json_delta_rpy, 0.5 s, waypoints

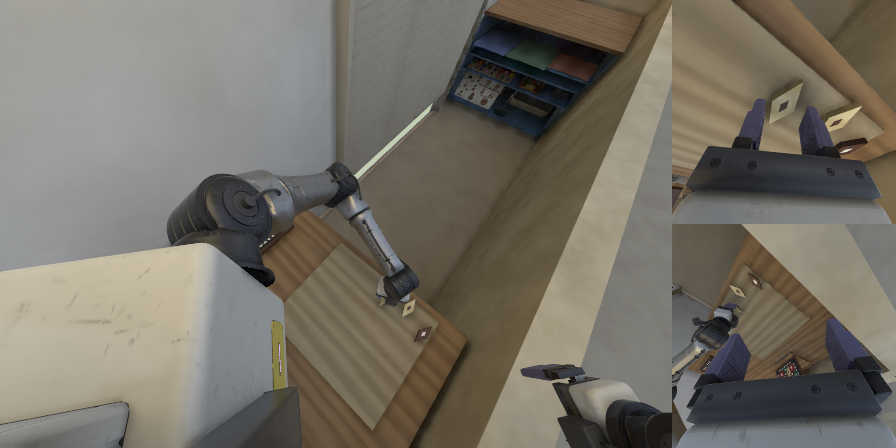R 480 -80 1244, 0 0 -100, 0 -100 0, 94. L 372 180 872, 0 0 -100, 91 -42 0, 44. Base. Camera 170 63 1669, 8 46 -88, 99 -16 0

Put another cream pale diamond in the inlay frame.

{"right": {"position": {"x": 0.1, "y": 0.2, "z": -0.8}, "rotation": {"roll": 0.1, "pitch": 0.0, "yaw": 0.0}}, "left": {"position": {"x": 1.7, "y": -2.3, "z": -4.0}, "rotation": {"roll": -0.1, "pitch": -0.1, "yaw": 0.1}, "grip": 0.48}, "base": {"forward": 0.1, "left": -0.3, "turn_left": 0.0}}
